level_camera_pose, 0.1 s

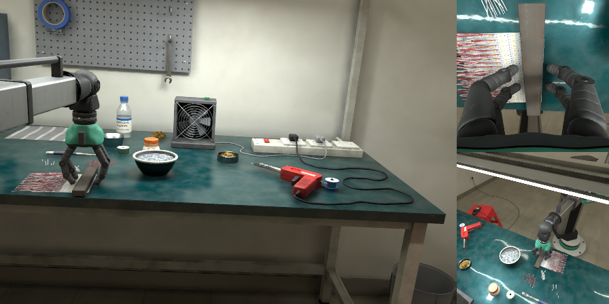R -353 394 1087, 0 100 0, 99 0 13, 46, tips 19 -31 146, 18 31 147, -18 31 147, -18 -31 147. Camera 411, 2 26 96, 100 -7 0
R412599522500600500599500513046t500500500i500500500m500500500r500500500

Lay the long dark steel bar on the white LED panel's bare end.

R412598522
